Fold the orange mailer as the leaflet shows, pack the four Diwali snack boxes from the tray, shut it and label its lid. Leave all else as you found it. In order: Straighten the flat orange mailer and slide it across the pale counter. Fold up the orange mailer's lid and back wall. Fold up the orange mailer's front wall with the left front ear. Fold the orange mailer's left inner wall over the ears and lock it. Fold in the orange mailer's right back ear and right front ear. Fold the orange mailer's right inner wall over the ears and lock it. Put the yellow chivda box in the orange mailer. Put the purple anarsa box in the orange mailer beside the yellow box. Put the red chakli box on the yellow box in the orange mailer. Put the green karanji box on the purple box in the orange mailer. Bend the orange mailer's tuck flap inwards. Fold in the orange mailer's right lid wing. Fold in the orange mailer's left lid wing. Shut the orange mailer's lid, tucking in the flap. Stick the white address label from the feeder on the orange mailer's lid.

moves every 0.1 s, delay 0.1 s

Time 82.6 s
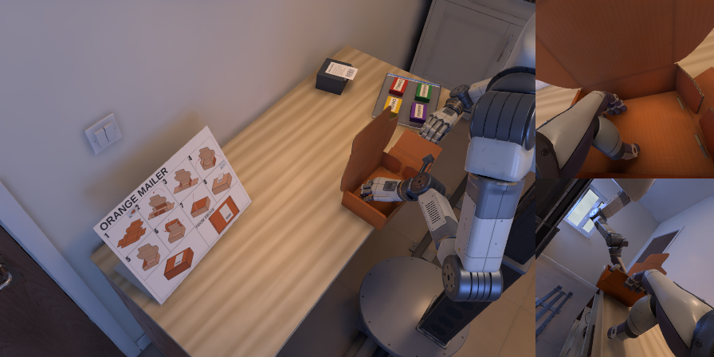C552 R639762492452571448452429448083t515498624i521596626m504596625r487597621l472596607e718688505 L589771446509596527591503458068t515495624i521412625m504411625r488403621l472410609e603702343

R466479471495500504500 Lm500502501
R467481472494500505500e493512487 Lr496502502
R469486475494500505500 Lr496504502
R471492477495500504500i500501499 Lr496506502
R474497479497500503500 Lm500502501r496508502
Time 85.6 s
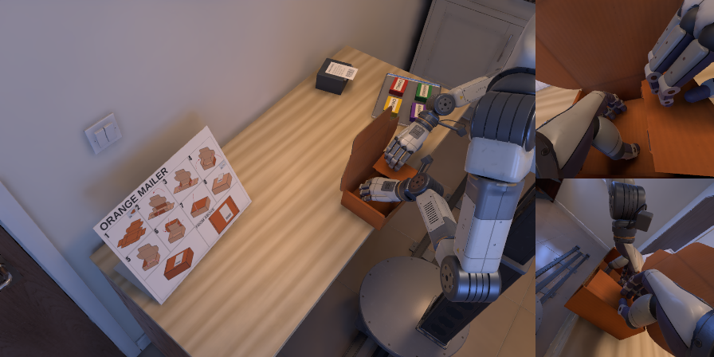C552 R604756466472595489435473429010t519548614i521573625m504574625r488572621l473575609e705691512 L588771446509596527590504457068t515494624i521412625m504410626r488416621l472410609e602702343

R499528506518502498500t496477511m500497500
R500530507519501497500t497474508m500497500r500498500 Lm499504500r499503502
R501533508518500496500t499469508 Lm499504500r498502502
R502533510518500495500t502463509
R504531512514500496500t504458508 Lr497501502
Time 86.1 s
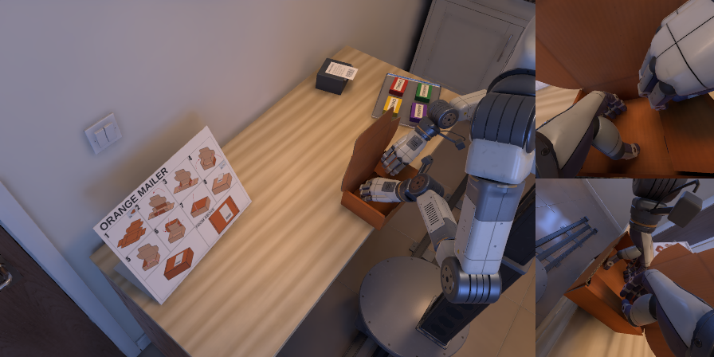C552 R602761466475595518433496426005t512549617i521569625m504569625r488570621l473572609e705699497 L588771446509596527590504458067t515494624i521412625m504411625r489415621l472410609e602702343

R506524512509500497500t507457506
R507515511t509463502 Lr496496503
Rt510468500 Lm500498500r496494502l500501500
Rt509469500 Lr495493502
R506509509501500499500t509470499 Lm500498500r495493502l499502501
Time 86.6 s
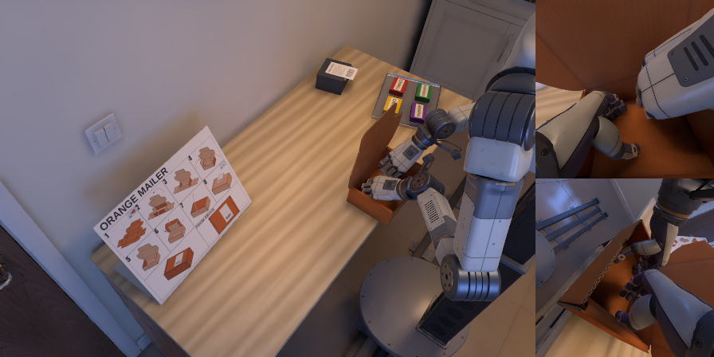C552 R602767467478592532432510427028t513526624i521569625m504569625r488570621l473572609e704703489 L590770447510596527590503457066t515494624i521412625m503414625r490417622l474410609e602703343

Lr494493502
R507509509 Lm500498500r494492502
Rt507473499 Lr493491501l498499500
R509508511500499500500t501494500i500496500m500496500r500496500l500496500 Lr493490501l498498499
R512508515500499502500t500501500 Lr492489501l498497499
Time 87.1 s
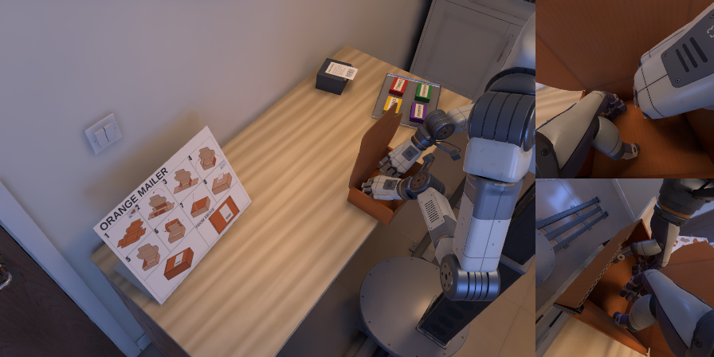C552 R601767467479592533432511427031t516523625i521569625m504569625r488570621l473572609e703703489 L590770447510596527590502456067t515494624i521412625m504412625r490416622l473412609e602703343

R514508520501499504500t500503500e518490509 Lr492488501l498498499
R515509524502498507500t501499501i500498500e522488507 Lr491488501l498497499
R514509526502497507500t501490502l500499500e522487507 Lr491488501l498496499
R514511526502497506500t501483504e519487509 Lr490490501
R512512524501498505500t501490505i500496500m500495500r500496500l500495500e514489512
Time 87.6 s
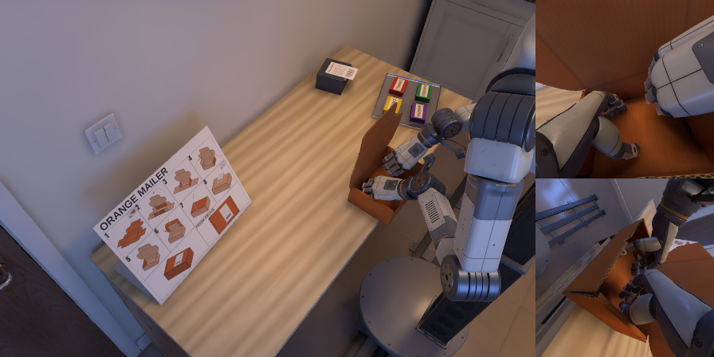C552 R604766471471589535433507426002t514548620i521564625m504565625r488566621l472568609e710700488 L590770447510596527590502456067t515494624i521412625m504411625r488410621l474411609e602703344

R512512521t500489505i500496500l500495500e511490514
R511513519498497504500t500490505i500495500m500495500r500496500l500495500e509490516 Lr492496501l496499499
R509513516497497505500t500487506i500493500m500495500r500496500l500495500e509490517 Lr492497501
R509513516497497506500m500494500r500496500l500495500e509489520 Lr492498501
R509513515497497507500i500490499m500493499r500496500l500495500e509488523 Lr492499501l496497499
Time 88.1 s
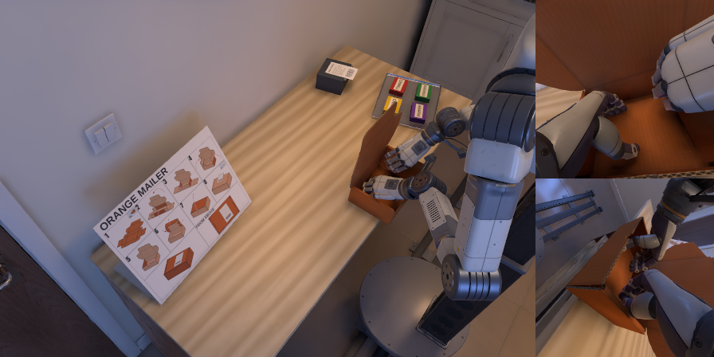C552 R605765474466587537432504427000t514557619i521563627m504562626r488561621l472561609e714699485 L591771448510596527590503456067t515494624i521412625m504411625r487407621l474410609e603703344

R509513515496497508500i500489498m500492498r500495500l500495500e509487526 Ll495496499
R510513515496497509500i499488498m500491498r500495500l500495500e508487528 Lr493500501
R511514515497497509500i499489498m500491498r500495500e507486531 Lr493501502
R511514516498496508500t501488503i499491498m501495498r500496500e505486534 Lr493502502
R511515516498496506500t502494502i498486496m501494497e503487537 Lr494503502
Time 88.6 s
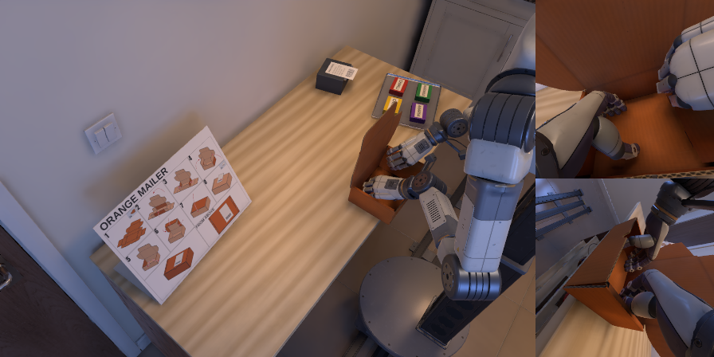C552 R605764474457584534431494428000t514557620i522561628m503558628r488554621l472554609e717697484 L591771448509596526590503456067t515494624i521412625m504411625r487407621l472408608e603703344

R511515515498496506500t503511494i497477491m502489494r500495500l500497500e501488538 Lr494504502l497499499
R500501504499500500500t502505498i498480493m501489495l500496500e500500500 L500501503500500500500l497500500
Rt502498501i499483494m501491496e499500501 Lr495505502
Rt502498501 L499501502r496505501l496498499
Rt501496502i498489497m501495498 Lr503502500l500501500
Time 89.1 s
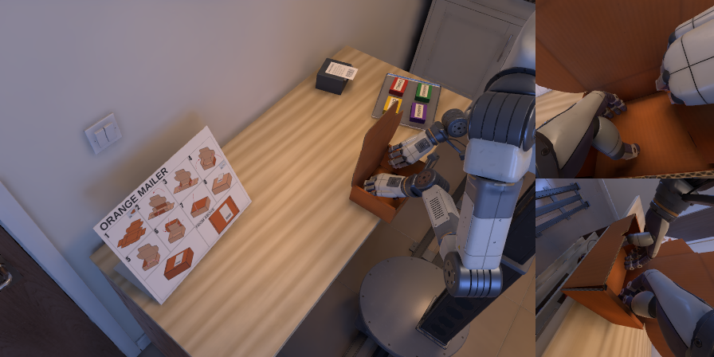C552 R605764475459584535428495430000t514557620i523558627m503556627r488548622l472550609e718698478 L591770449505597525589507455068t515494624i521412625m504411625r482409623l470408608e605704346

Rm501495498 Lr504502499l501502500
Lr505503499
Rt502499501i498488497m501495498r500499500 Lr503502499l501501500
Rt501488503i498493498m500497499r500503500l500504500 Lr502500499l501500500
R501503501501500501500 Lr502500499l501501501
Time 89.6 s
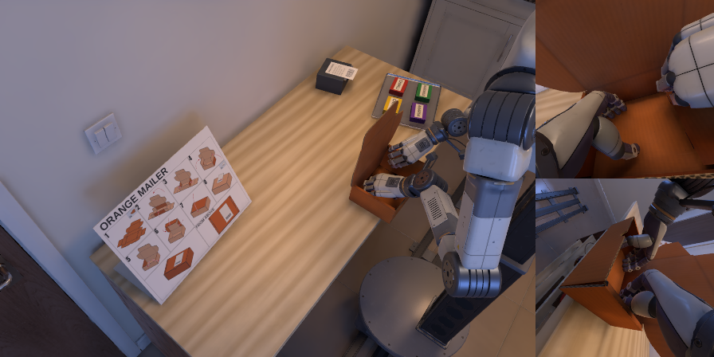C552 R605764475456583533431492428000t514555622i523558628m504555627r488547622l472549609e718697482 L591770449508596526590504456067t515494624i521412625m504411625r486412622l472411608e604703345

R502505502501500502500m500497499 Ll501500500
R504510503501499503500t502497500i498489496m501495497r500501500 Lr501499500l500501500
R506514504501499505500t502500499i498488496m501495497e502497509 Ll500501500
R507518505501499506500t502502499i499488496r500499499e501497513 Ll499501501
R508523507501498506500t503508498i498485495m501493497l500497500e499496520 Ll498500500
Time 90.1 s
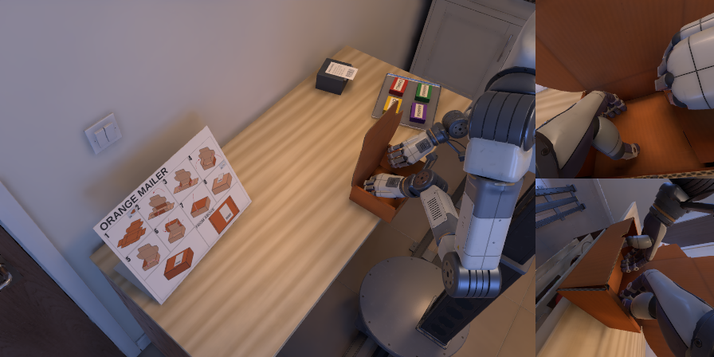C552 R605763475452580535431490428000t513553621i522556627m503554626r488550621l472553609e719696482 L592770449509596526589504455067t515494624i521412625m504411625r488412621l474411609e604703345

R509527507501497506500t503504500i499488496m501494497l500496500 L497501499500499499500l498502501
R509531507501497507500t503500501i498490497m501495498r500501501 Ll498500500
R499501503499500500500e500500500 L499501503500500500500l497499499
R498502502e499502497 Ll497496498
Rr500499500e497500511
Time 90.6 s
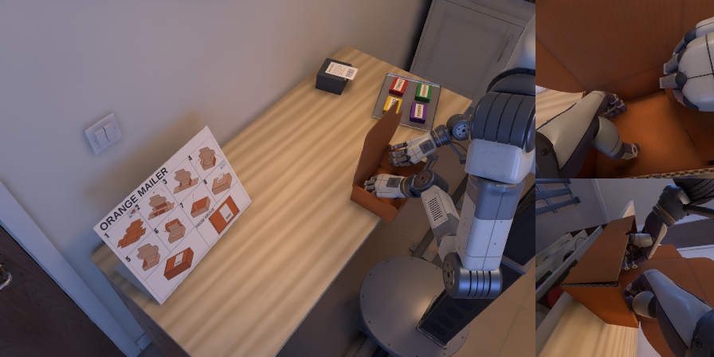C552 R606763477450578537430490429000t513555621i522557627m503556627r488550621l472549609e721696479 L592770449508596525589504455067t515494624i521412625m504411625r488411621l474414610e604704346

R498502501501498505500t502490502i499495498m501497498r500501500l500504500 Ll497494498
R501502501 Ll498494497
Rr500501500 Ll498494497
Rt503499500i499492497m500495498r500499500 Ll498495498
Rt503502499i499491497 Ll497495498
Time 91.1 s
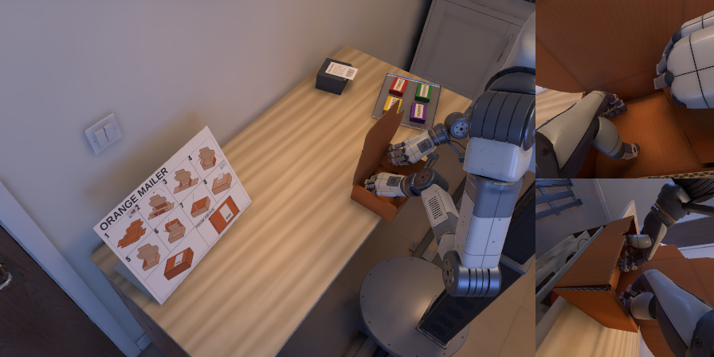C552 R605763476449578537431489428000t513551622i522554627m504554626r488551622l472552609e720696479 L592770450508596525589504455067t515494624i521412625m504411625r488411621l473412610e604704346

Ll497495498
R503506503t503508499i499490497m501495498r500499499l501496500 Ll497494498
R503508503500499502500t503504500i499493497m501496498r500499500 Ll497494497
R504511502500498503500
R504514502500498503500i498492497
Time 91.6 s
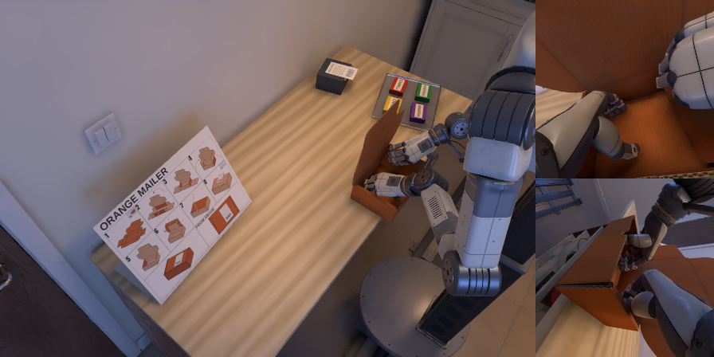C552 R605763477448577537431488428000t513553623i522553627m503554627r488549621l472550609e720696480 L592771450508596525589504455067t515494624i521412625m504411625r488411621l473408608e604704346

R506518502500498503500
R507522504500499504500r500499500
R509526505500498505500t502489502i499496498m501496498r500502500l500504500
R509525507500497506500
R509523508501496506500 Ll495496498
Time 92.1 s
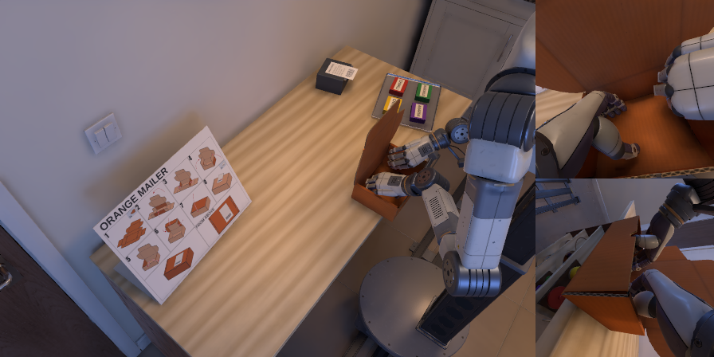C552 R605767476445575538432486428000t513554622i522555627m503556627r488549622l473550609e719696483 L593770450508596525589505454067t515494624i521412625m504411625r488411621l475409608e605704347

R508521514501497507500t503501499i499490497m501493497r500499500
R507518521502498508500t503504498i498489496m501492496r500499499 Ll494495498
R507518523m501492497 Ll493495498
R507518525501498504500t504503499i499492497m500493497
Rt504504498i500492497
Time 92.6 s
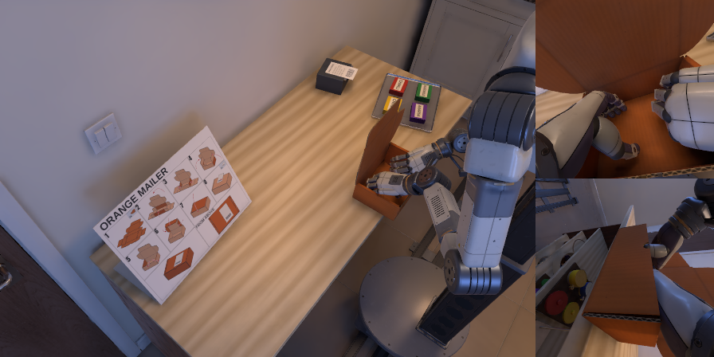C552 R607771471441572537434483427000t512552621i520552625m504555627r488550621l473553609e718695487 L594770451507597524589505454067t515494624i521412625m504411625r488411621l475410609e606704347

Rt504503499
Ll493494497
hold
Rt505506497i500491497
R505515527503498500500t505509496i500490496m502492496
R504512527504498497500t505508496m501493496
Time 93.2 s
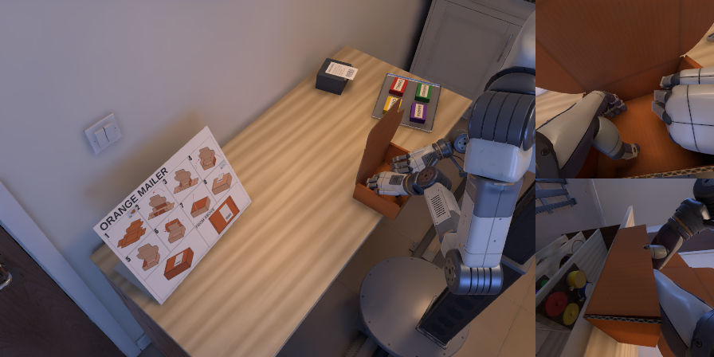C552 R607771471440572536434482427000t511552622i520551626m503554627r488550621l473553609e718695488 L594770451506597524589505455067t515494624i521412625m504411625r488411621l474409609e606704347

R503507526504498493500t504499499i500497498m501498497r500505501l499504500
R501502524504497491500t504485502i501504499m500506499r500509501l500506500
R499498519504496489500t503479503i501507498m501508499r500512501l500508500e497502498 Ll494494497
R499495508502494489500t504474504i501507499r500509500l500507500e496501502 L485503492
R500494507502494492500t504468505i500506500r500506500l500507500e498500508 Ll493494497
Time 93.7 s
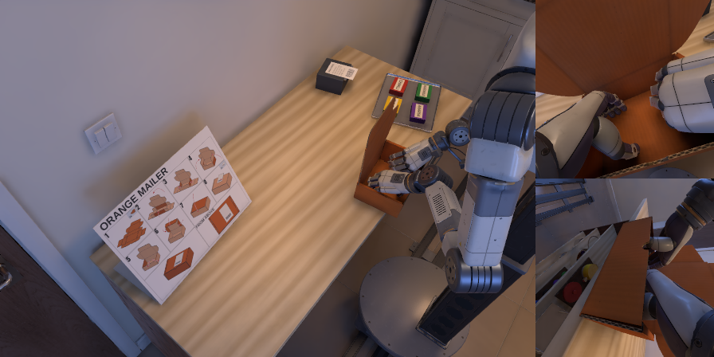C552 R608770476455579542431499427000t513554619i521559625m503562626r488560622l473560609e719698472 L595770452506597523589506454067t515494624i521412625m504411625r488411621l476409608e606705348

R503495506501495496500t502488506i500496501m501494500r500495500l500495500 Ll493495497
Rt499494503i500495500m501495500r500495500l500495500 Lr499500500l493495497
R505500507497497502500t499499502i500494500m501494500r500495500 Ll494495497
R504502507496497503500t499498501i500493500m500494500r500495500l500494500 Ll494496497
R504502507496498504500i500494500r500495500 Ll494496498
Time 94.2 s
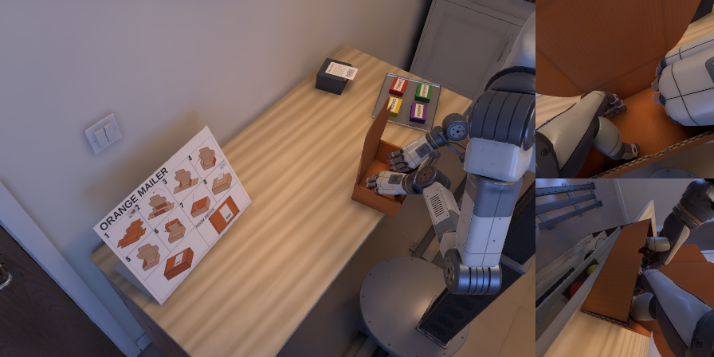C552 R607768476458581541433504425000t515548623i521559626m504558626r488557622l472558609e718699470 L593770451507597524589505454067t515494624i521412625m504411625r487411621l475407608e605704347

R504502505495498504500i500492499m500494499r500495500 Ll494497498
R504502505494498505500t501499500i499494498m500498499r500496500 Ll494497498
R504503505494498505500t501501500i499493498m500498499 Ll494497498
R505503506494498505500t501500500i499494498 Ll495497498
R505504506495498505500 Ll495497498
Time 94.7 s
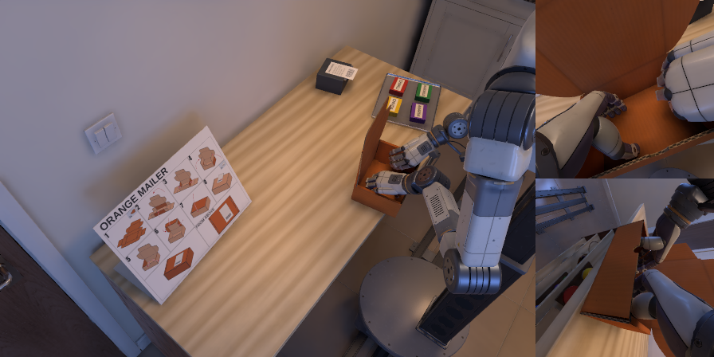C552 R607767476454581536433495426000t514548623i521556627m504555626r488551622l472553609e719697477 L593770451507597524589505454067t515494624i521412625m504411625r487411621l474408608e605704347

R505504506495498505500 Ll495496497
Ll495496497
R505505506497498503500 Ll495495497
R504505505t501496500i500494498 Ll495495497
Ll494495497
